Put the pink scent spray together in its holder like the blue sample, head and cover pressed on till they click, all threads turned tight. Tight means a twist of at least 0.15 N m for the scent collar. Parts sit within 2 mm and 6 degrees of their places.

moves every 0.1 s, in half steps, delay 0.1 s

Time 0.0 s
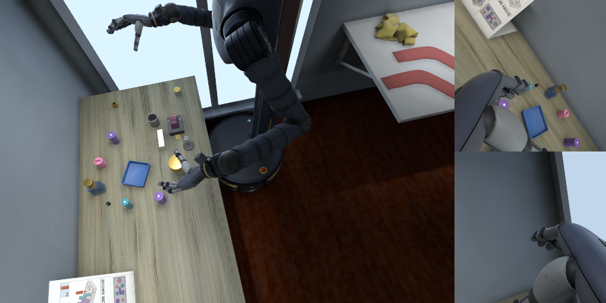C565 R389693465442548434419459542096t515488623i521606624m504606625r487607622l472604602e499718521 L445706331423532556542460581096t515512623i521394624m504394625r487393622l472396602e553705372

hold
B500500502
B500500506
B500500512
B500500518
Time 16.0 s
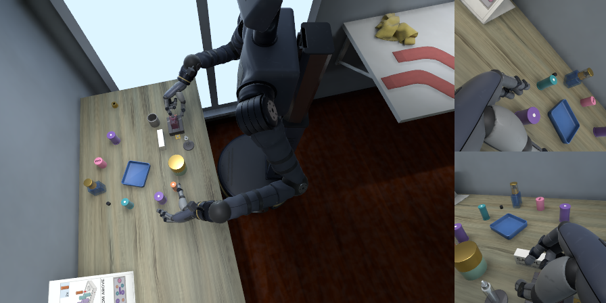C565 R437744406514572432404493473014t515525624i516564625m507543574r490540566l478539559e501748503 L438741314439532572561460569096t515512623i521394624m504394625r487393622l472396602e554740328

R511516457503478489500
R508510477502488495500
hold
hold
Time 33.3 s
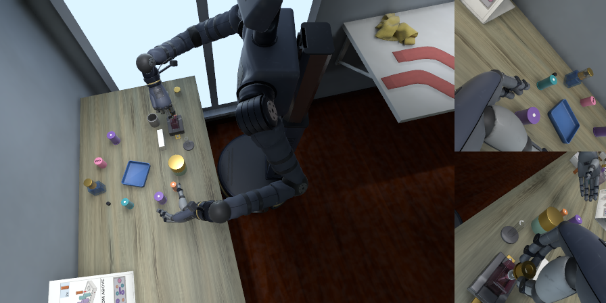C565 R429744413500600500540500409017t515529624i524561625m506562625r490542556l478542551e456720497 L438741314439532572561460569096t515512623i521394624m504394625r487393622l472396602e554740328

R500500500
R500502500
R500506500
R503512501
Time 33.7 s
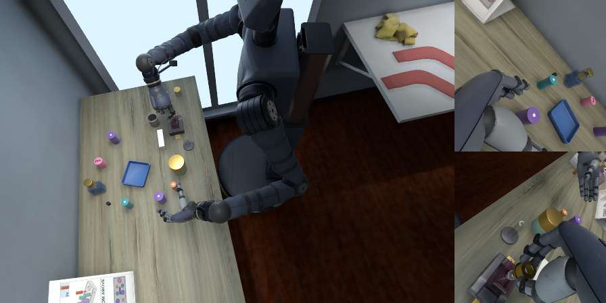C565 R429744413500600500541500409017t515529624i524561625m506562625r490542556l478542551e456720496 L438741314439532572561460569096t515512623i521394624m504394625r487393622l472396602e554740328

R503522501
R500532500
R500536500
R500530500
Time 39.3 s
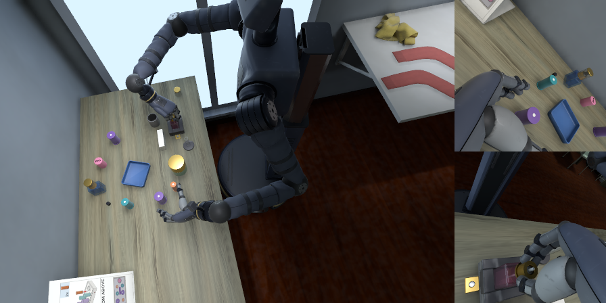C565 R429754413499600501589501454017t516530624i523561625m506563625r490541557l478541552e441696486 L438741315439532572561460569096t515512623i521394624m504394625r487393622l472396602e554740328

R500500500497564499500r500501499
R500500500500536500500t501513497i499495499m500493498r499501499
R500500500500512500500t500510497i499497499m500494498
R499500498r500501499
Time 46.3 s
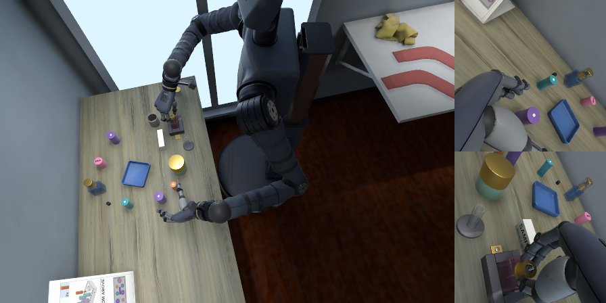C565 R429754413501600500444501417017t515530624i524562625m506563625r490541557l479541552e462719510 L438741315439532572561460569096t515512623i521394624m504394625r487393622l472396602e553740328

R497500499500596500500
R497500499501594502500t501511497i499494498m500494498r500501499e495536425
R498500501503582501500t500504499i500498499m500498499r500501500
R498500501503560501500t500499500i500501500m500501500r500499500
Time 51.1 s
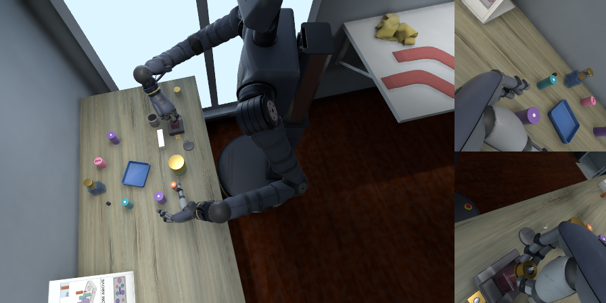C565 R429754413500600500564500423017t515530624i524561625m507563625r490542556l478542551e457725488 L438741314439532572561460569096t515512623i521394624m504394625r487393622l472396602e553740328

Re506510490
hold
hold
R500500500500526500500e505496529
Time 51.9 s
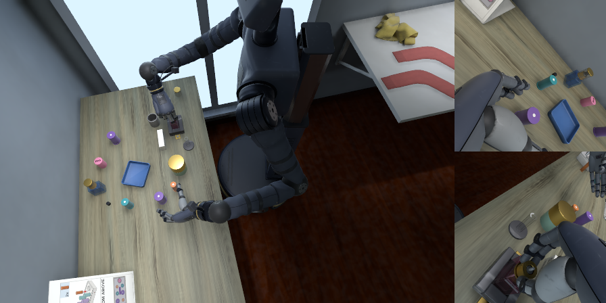C565 R429754413500600500535500406017t515530624i524561625m507563625r490542556l478542551e464731491 L438741315439532572561460569096t515512623i521394624m504394625r487393622l472396602e554740328

R500502500500588500500
R498502501500588500500
R498502501501588502500
R500502500501590502500
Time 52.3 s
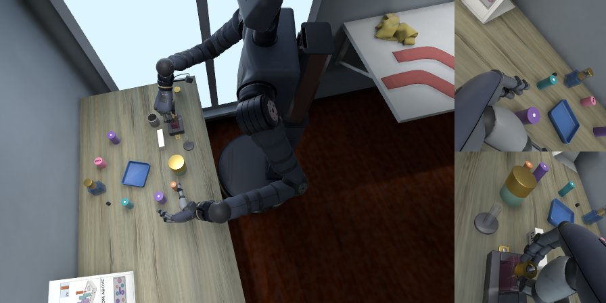C565 R429755413501600500470500405017t515530624i524561625m507563625r490542556l478542551e474738496 L438741314439532572561460569096t515512623i521394624m504394625r487393622l472396602e553740328

R500502500500590500500e541538454
R498502501500588500500e529530450
R498502501502586499500t501512497i499494498m499493497e501510461
R498502501502576499500t500504499i500498499m500498499e491502464
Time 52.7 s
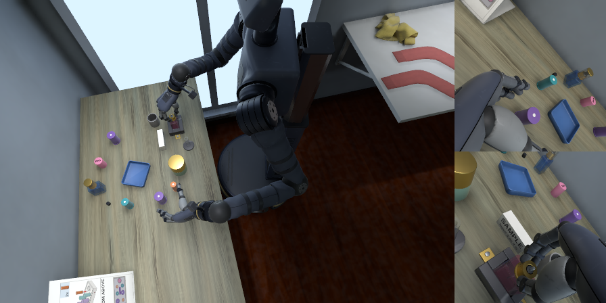C565 R429755413500600499417500444017t515530624i524561625m507563625r490542556l478542551e482745488 L438741314439532572561460569096t515512623i521394624m504394625r487393622l472396602e553740328

R498500501501558502500t500499500i500501500m500501500
R498500501501510502500t500498500i500503500m500503500
R500500500500462500500t500498500i500504500m500503500
R498500501500432500500t500497500i500504500m500504500
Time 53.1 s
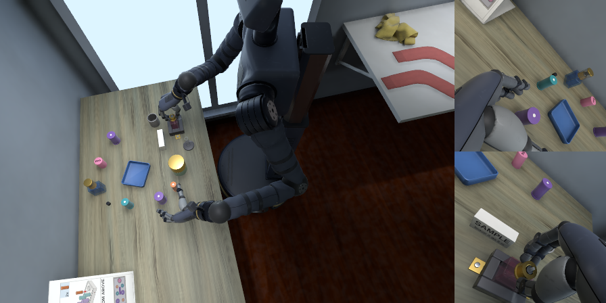C565 R429755413500600500403500478021t515528624i524562625m506564625r490542556l478542551e482746483 L438741314439532572561460569096t515512623i521394624m504394625r487393622l472396602e553740328

R498500501500416500500t500495500i500507500m500506500r500500503l500500503
R500500500500410500500r500499504l500499503
R500498500499410498500t500498500i499504500r500498507l501498506
R500498500497412499500
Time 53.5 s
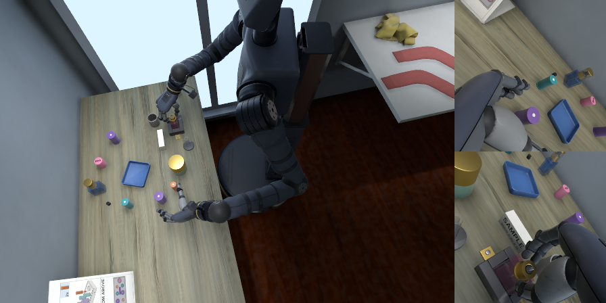C565 R429755413500600501431501428032t515523624i524570625m506570625r490542559l478541553e477740495 L438741315439532572561460569096t515512623i521394624m504394625r487393622l472396602e553740328

R500498500497412499500r500499504l500500503
R501498502497410499500r500500502l500500502
R500498500497410499500t500505500i500497500m500496500r500500502l500499502
R499498498499410498500m500495500
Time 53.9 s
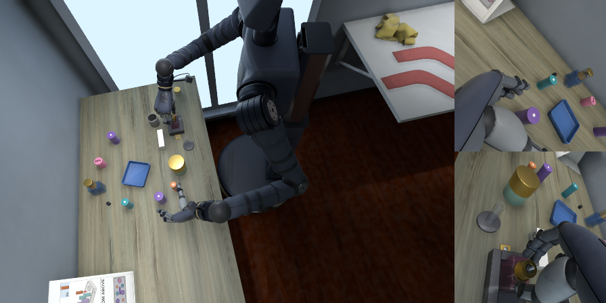C565 R429755413500600501490501400033t515523624i523571625m506571625r490540565l478540558e468731500 L438741315439532572561460569096t515512623i521394624m504394625r487393622l472396602e554740328

R500498500499414498500t500505500i500497500m500495500
R500498500498424501500t500504500i500497500m500495500
R500498500498438501500t500504500i500497500m500495500
R500498500500464500500t500499500i500497500m500495500
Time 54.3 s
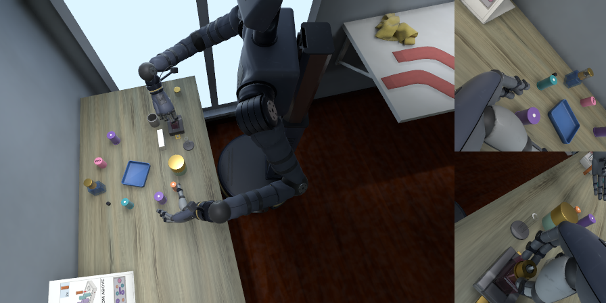C565 R429755413500600500551500414023t515528624i523567625m506565625r490540566l479539559e458724494 L438741314439532572561460569096t515512623i521394624m504394625r487393622l472396602e554740328

Ri500497501m500500499
Ri500497501m500501500
Ri500495500m500501500
R501500502500506500500
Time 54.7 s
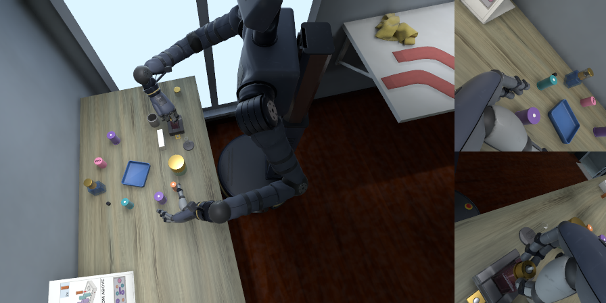C565 R429755413500600500564500424022t515527625i524564626m506564625r490540566l479539559e456722491 L438741314439532572561460569096t515512623i521394624m504394625r487393622l472396602e554740328

R500500500500526500500t500507499i500496499m500497499
R500502500500550500500t501512497i499495498m500495498r500500497l501500497
R501502502500570500500t501509498i499496499m500497499
R500500500500582500500t502509498i499495498m500496499r500500497e545534537
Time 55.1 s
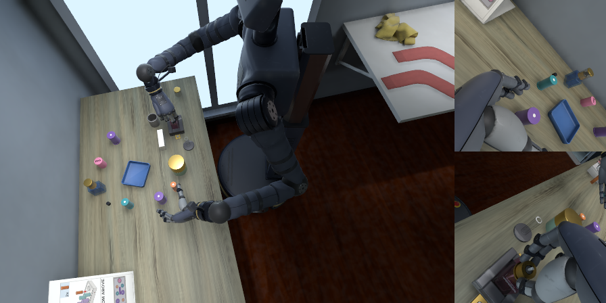C565 R429755413500600500548500412019t514529624i524562626m506563625r490540565l479539559e458724494 L438741314439532572561460569096t515512623i521394624m504394625r487393622l472396602e554740328

R500500500500586500500t502510498i499493498m500495498r500500497l501501497
R500500500500588500500t503512497i499492498m500494498
R500500500500588500500t503514496m499493497r500500497l500500498
R500500500500588500500t503516495i498491497r500500497l500500498
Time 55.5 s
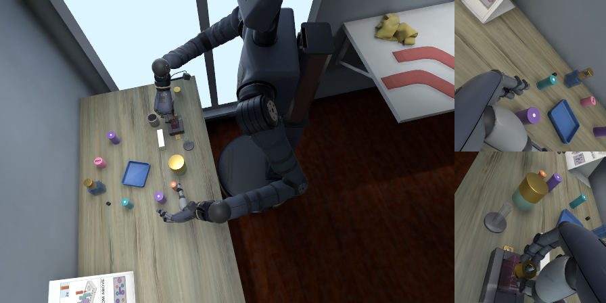C565 R429755413500600501486501401018t514529624i524561626m507563625r490540561l479540555e468731501 L438741314439532572561460569096t515512623i521394624m504394625r487393622l472396602e554740328

R500500500500588500500t503517495i498491497m499492497l500500498e538542474
R499500498501588502500i498490496r500501498l500501498
R497500499501590502500
R497500499500588500500t502513497i498493498m500495498
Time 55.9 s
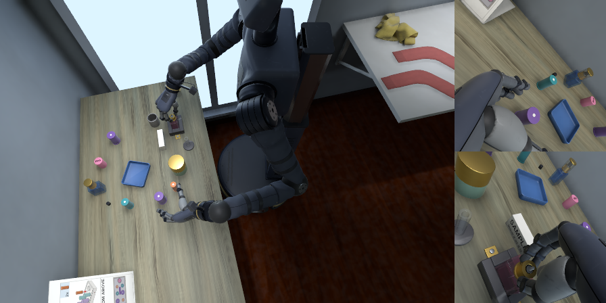C565 R429755413500600500428500431017t514530624i524561626m505562625r490540558l479540552e476739496 L438741315439532572561460569096t515512623i521394624m504394625r487393622l472396602e553740328

R500500500500576500500t501504499i499498499m500498499
R500500500503558501500t500499500i500501500m500501500r500499501l500499501
R500500500503510501500t500498500i500502500m500502500
R500502500502462499500t500498500i500503500m500503500
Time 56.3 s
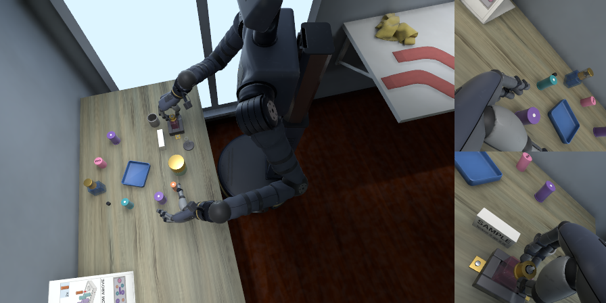C565 R429755413500600499402500480019t514528624i524562625m505563625r491540558l479540552e480745484 L438741314439532572561460569096t515512623i521394624m504394625r487393622l472396602e553740328

R498502501502432499500t501497500i500504500m500504500
R498500501500418500500t501495500i500508500m500506500r500500502l500500503
R500500500499412498500r499501505
R502500499499410498500t500498500i500504500m501503500
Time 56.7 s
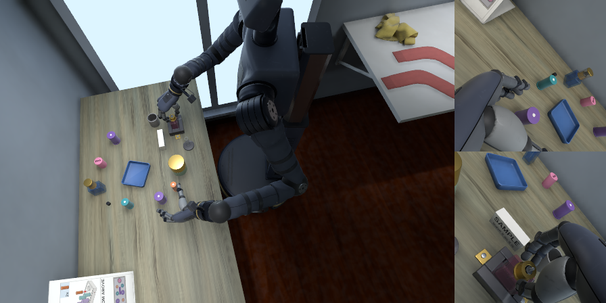C565 R429755413500600501419500441028t515524624i524567625m505568625r491539559l478539554e477741493 L438741315439532572561460569096t515512623i521394624m504394625r487393622l472396602e553740328

R500498500497410499500r500501503l500500502
R501498502497410499500r500500502
R501498502498410501500r500500502l501500502
R500500500500412500500t500505500i500495500m500496500r500500502l501500503
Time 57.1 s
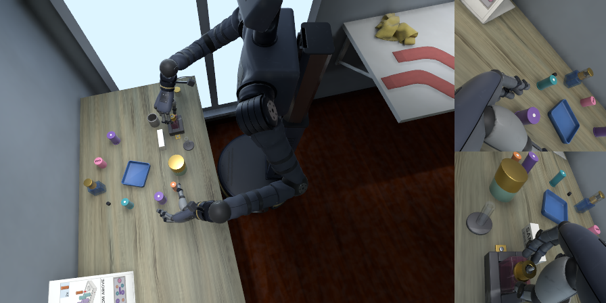C565 R429755413500600501474501403034t515522624i524571625m506570625r490540564l478539557e469732501 L438741315439532572561460569096t515512623i521394624m504394625r487393622l472396602e554740328

R500500500499412498500
R500498500499414498500t500505500i500494500m500496500r500500501
R500498500500424500500t500505500i500494500m500496500
R500500500500438500500t500504500i500494500m500496500
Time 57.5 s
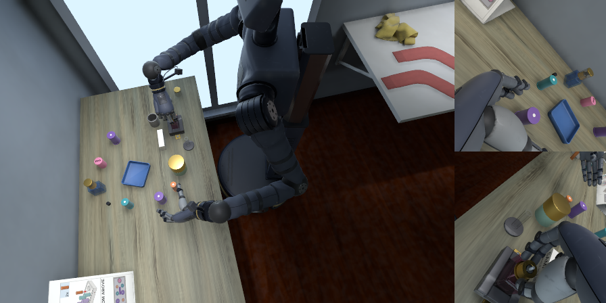C565 R429755413500600500539500408024t515527624i524566626m506567625r490540566l479539560e460725497 L438741314439532572561460569096t515512623i521394624m504394625r487393622l472396602e554740328

R500500500500464500500t500499500i500494500m500496500
R500500500500488500500t500503499i499498499m500499500
Rt500511497i499496498m500498499r500500498l500500498
Rt501518495i498494498m500495498r500500497
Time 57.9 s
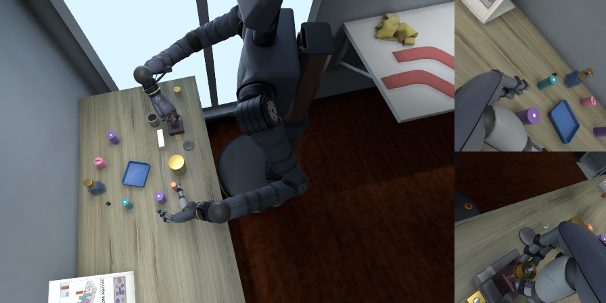C565 R429755413500600500564500424020t515527625i524561626m506563625r490540566l479539560e455721491 L438741314439532572561460569096t515512623i521394624m504394625r487393622l472396602e554740328

R500500500500506500500t501518494i499492497m499493497r500500497l501500497
R500500500500526500500t501517495i499491497r500500497
R500500500500550500500m500492497r500500497l501501498
R498500501500570500500t501514496i498493498m500493497r500500497l500500498
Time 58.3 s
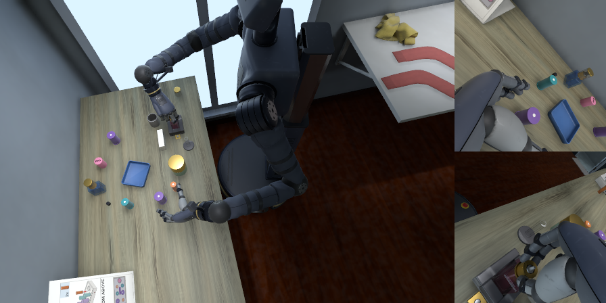C565 R429755413500600500558500418017t515531624i524561625m506564625r490540563l479539557e456722493 L438741314439532572561460569096t515512623i521394624m504394625r487393622l472396602e553740328

R500500500500582500500r500500497l500500498
R500502500500586500500l500500498
R500500500500588500500t503515496r500501497l500501498e547532522
R500500500500588500500t503516495i499491497m500492497l500501498
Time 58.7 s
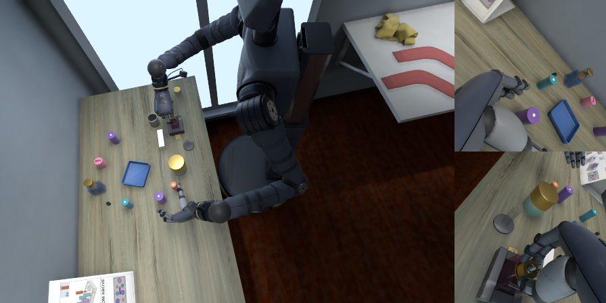C565 R429755413500600500503500400017t514530624i524561625m506564625r490540559l479540554e465728501 L438741315439532572561460569096t515512623i521394624m504394625r487393622l472396602e553740328

R500502500500588500500l500501498
R498500501500588500500r499501499
R498500501501590502500l500501499
R497500499501590502500
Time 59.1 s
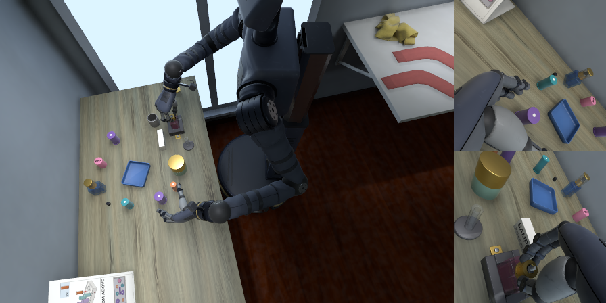C565 R429755413501600500441500420017t514531624i525561625m506564625r490541557l478541552e473735500 L438741314439532572561460569096t515512623i521394624m504394625r487393622l472396602e554740328

R497502499500586500500t502512497i498494499m500494498r500501499
R499502498502576499500t501504499i499498499m500498499r501500500
R500500500503558501500t500499500i500501500m500501500l500499500
R498500501503510501500t500498500i500502500m500502500r500499500
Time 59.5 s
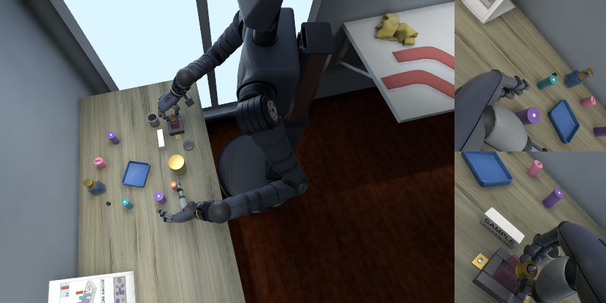C565 R429755413501600499404500471018t514530624i524561625m506564625r490542556l478542551e478743488 L438741314439532572561460569096t515512623i521394624m504394625r487393622l472396602e554740328

R498500501500462500500t500497500i500503500m500503500
R499500503500432500500t500497500i500504500m500504500
R501502502500418500500t501495500i500507500m500504500r500498503l501500501
R500500500500412500500i500506500m500503500r500499506l501499505
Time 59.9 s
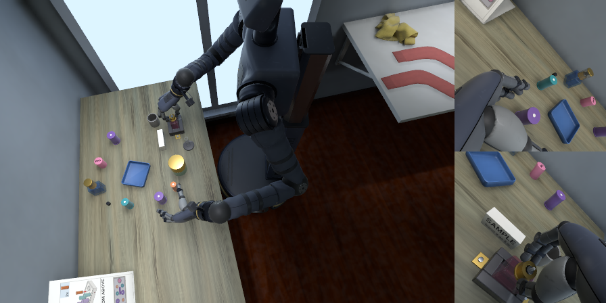C565 R429755413500600500411500455025t514526624i524565625m506567625r490541556l478541551e477742492 L438741314439532572561460569096t515512623i521394624m504394625r487393622l472396602e554740328

R500500500500410500500m500502500r500500505
R500498500499410498500r500500503l500499503
R500498500499410498500i499501500r500500502l500500502
R500498500497410499500r500500502
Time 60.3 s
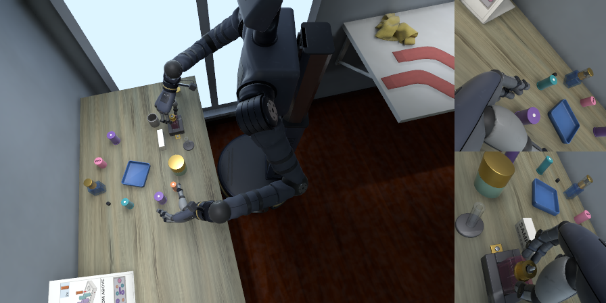C565 R429755413500600501458501409033t515523624i524570625m506571625r490540562l478540556e471733502 L438741314439532572561460569096t515512623i521394624m504394625r487393622l472396602e554740328

R500500500497410499500t500504500i500496500m500496500r500500503l501499503
R500498500499412498500t500505500i500495500e457474469
R500498500499414498500i500495500m500496500l500500502
R500500500500424500500t500504500i500495500m500496500
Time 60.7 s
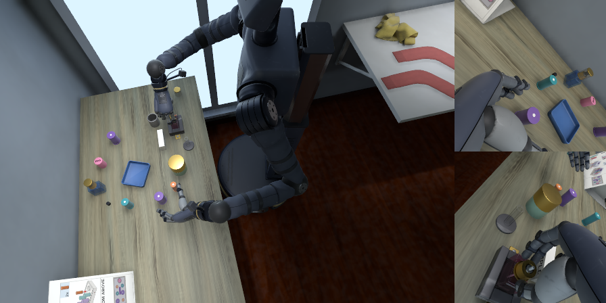C565 R429755413500600501524501403027t515525624i524568625m506568625r490540565l479539559e461725500 L438741315439532572561460569096t515512623i521394624m504394625r487393622l472396602e554740328

R500500500500438500500t500504500i500495500m500496500
R500498500500464500500t500504500i500495500m500495500
R500498500t500499500m500498500
Rt500506498i499497499m500498499
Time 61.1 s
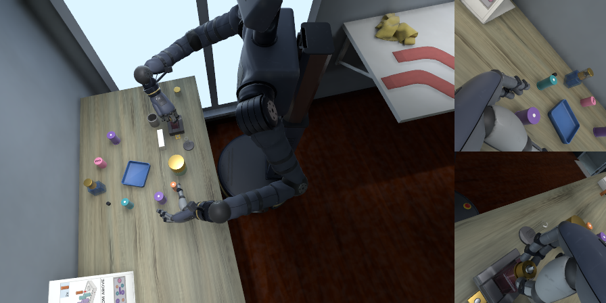C565 R429755413500600500564500423020t515528625i524563626m506564625r490540566l478539560e455721492 L438741314439532572561460569096t515512623i521394624m504394625r487393622l472396602e553740328

Rt501513496i499495498m500495498r500501498l501500497
Rt501518494i499493497m500493496r500500497
R498500501500504500500t501515496m500493497r500500497
R500500500500526500500t500512497i499495498m500494497r500500497l500500498
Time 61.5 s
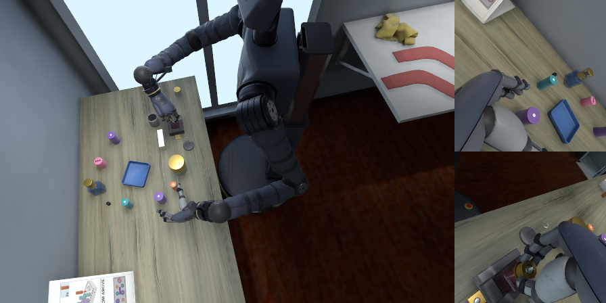C565 R429755413500600500564500423018t516530624i524562625m506564625r490540564l479539557e455721492 L438741314439532572561460569096t515512623i521394624m504394625r487393622l472396602e554740328

R500500500500550500500t500509498m499495498r500500497l500500498
R501500502500570500500t501509498i499497499r500500497l500501498
R500502500500582500500t502508498r500500497l501501498
R500500500500586500500t502507498l500501498
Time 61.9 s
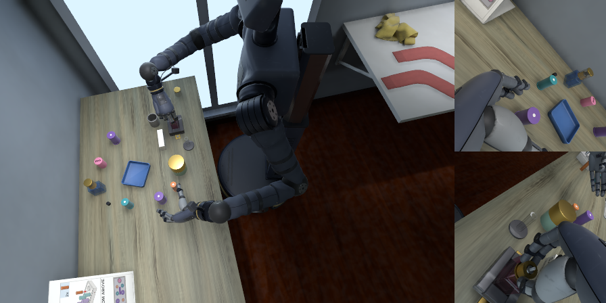C565 R429755413500600501535500406018t514530624i524562625m506564625r490540560l479540555e460724498 L438741314439532572561460569096t515512623i521394624m504394625r487393622l472396602e554740328

R500500500500588500500i499497500r500501498l500501498
R499500498500588500500l500501498
R499500498500588500500t501506499m500497499
R500500500500588500500r499501499e537542475
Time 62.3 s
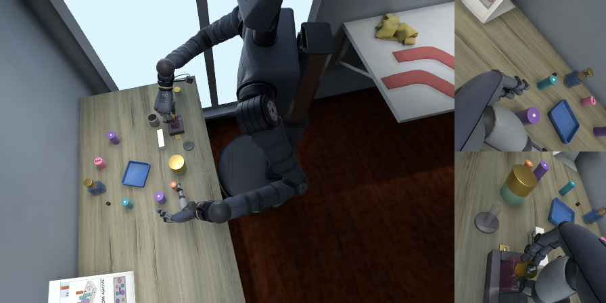C565 R429755413501600500470500405018t515529624i524562626m506563625r491541558l479541552e468730504 L438741314439532572561460569096t515512623i521394624m504394625r487393622l472396602e553740328

R498500501501590502500
R497502499501590502500r499502499
R497502499501586502500t502505499i500498499m500498499r500501500
R498500501500576500500t502502500i500499500m500499500
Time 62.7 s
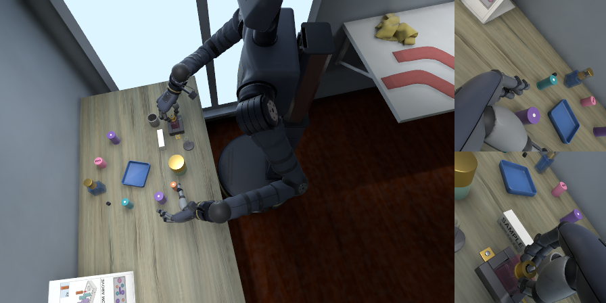C565 R429755413500600499417500444018t513529624i524562626m506563625r490542557l479541552e475739496 L438741314439532572561460569096t515512623i521394624m504394625r487393622l472396602e553740328

R498500501502558499500t501499500i500501500m500501500r500499500 L500500500
R500500500503512501500t501498500i500502500m500503500r500499500
R499500498503464501500t501497500i500504500m500504500
R498502501500436500500t501496500i500505500m500505500
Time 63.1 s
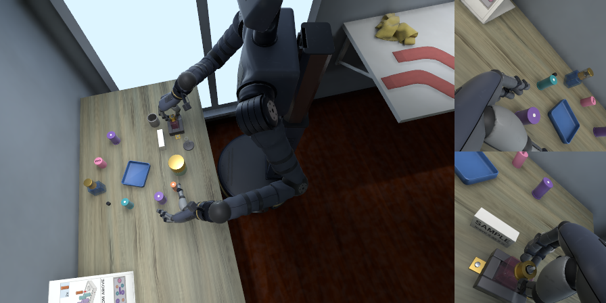C565 R429755413500600500402500478022t513527624i524563626m506564625r490541557l479541552e478743486 L438741314439532572561460569096t515512623i521394624m504394625r487393622l472396602e554740328

R499500503500424500500t501495500i500507500m500504500r500500502l500499501
R501500502500420500500t501498500m500503501r500499506l500498505
R500498500499422498500t501499500l500499504
R500498500497430499500
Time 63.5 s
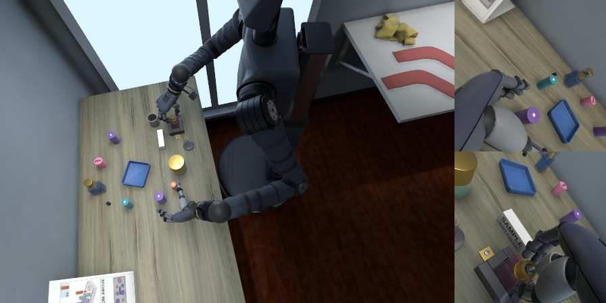C565 R429755413500600501427501432032t514523624i524570626m506570625r490541559l478540553e474737498 L438741315439532572561460569096t515512623i521394624m504394625r487393622l472396602e554740328

R500498500497440499500r500500502l500500502
R500500500500464500500r500500502
R500500500500488500500r500500502l500500502
Rr500500502
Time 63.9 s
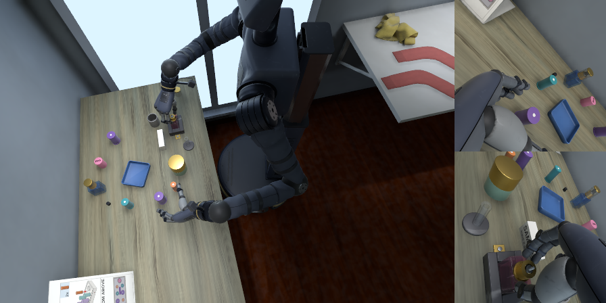C565 R429755413500600501462500408033t515522624i524571626m506570626r490540564l478540557e469731503 L438741315439532572561460569096t515512623i521394624m504394625r487393622l472396602e554740328

Rl501500502
Rt500504500i500494500m501495500r500500501l501499502
R501498502t500505500m501494500
R501496502t500505500i500494499m500494499
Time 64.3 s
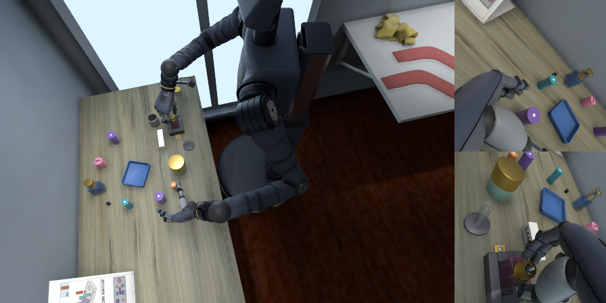C565 R429755413500600500462500407029t515524624i524568626m506568626r490540566l479539560e470731503 L438741315439532572561460569096t515512623i521394624m504394625r487393622l472396602e554740328

R501496502500502500500t500504500i500493499m500494499
Rt500504500m500494500
Rt500499500i500498500m500501500
Rt501513497i499496499m499495498r500500499l500500499
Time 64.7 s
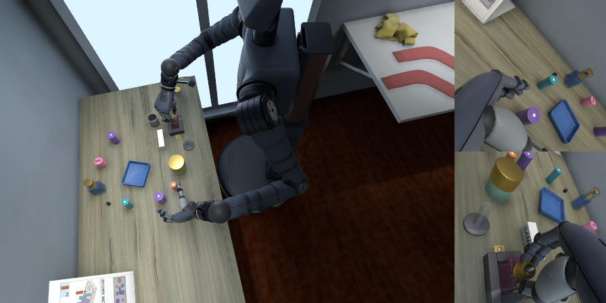C565 R429755413500600500461500408020t515528625i524562625m507562626r490540566l479539560e470731504 L438741314439532572561460569096t515512623i521394624m504394625r487393622l472396602e554740328

Rt503526491i498490496m499489494r500500497l500500497
R501500502500504500500t504534485i497485494m499484492l501500497
R500500500500524500500t504532486i497484494r500500497
R502500499500548500500t504532486i497482493m499483492r500500497l501501497
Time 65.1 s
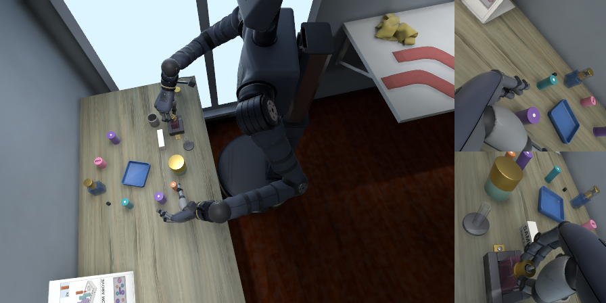C565 R429755413500600500458500409016t515532624i524563625m506562625r490540563l479539557e470731504 L438741315439532572561460569096t515512623i521394624m504394625r487393622l472396602e554740328

R502500499500560500500
R500502500500564500500r500500497l500500498
R500502500500564500500t509531486i496484494m501483492r500500497l500500498
R500502500501564502500
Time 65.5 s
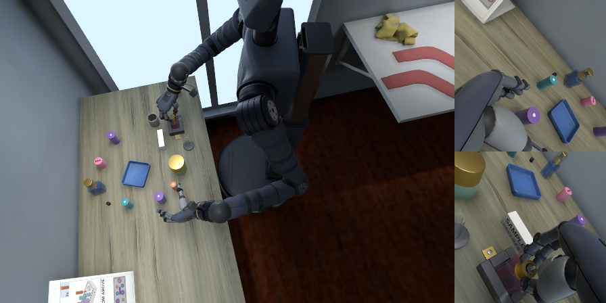C565 R429755413501600499423500436014t509532623i525561625m504562625r490540560l479540554e474737499 L438741314439532572561460569096t515512623i521394624m504394625r487393622l472396602e554740328

R498502501503562501500
R498502501502558499500t513531487i496484494r500501498l500501498e505518451
R502502499500536500500t514530487i497482493
hold
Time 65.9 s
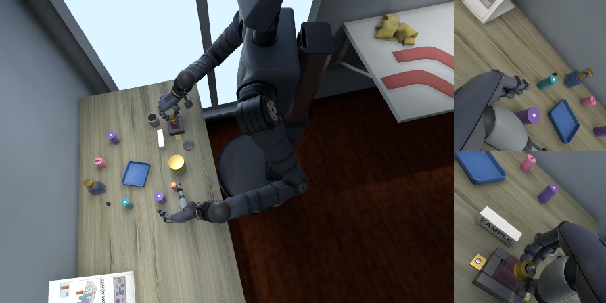C565 R429755413500600499403500475013t507533623i524562625m505561625r491540557l479540552e477742489 L438741314439532572561460569096t515512623i521394624m504394625r487393622l472396602e554740328

Rt517531486r499501499l500501499
hold
Rt514523492i496486495m500488495
R502502499502490499500t505508498i498495498m500496498r501500500
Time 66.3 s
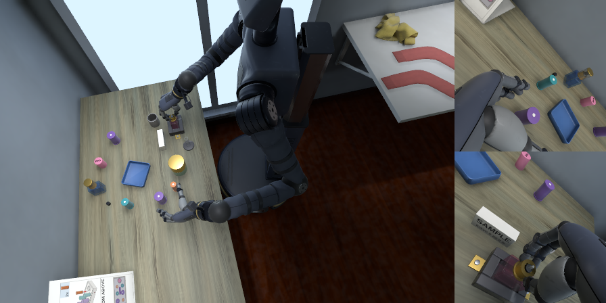C565 R429755413500600500403500477013t507534622i525561625m505561625r490541556l478542551e477742488 L438741315439532572561460569096t515512623i521394624m504394625r487393622l472396602e554740328

R502502499502482499500t500499500i500501500m500501500l500499500
R500502500499482498500t500498500i500502500m500502500
R500502500499486498500t500497500i500503500m500502500
R500498500500492500500t500496500i500504500m500503500
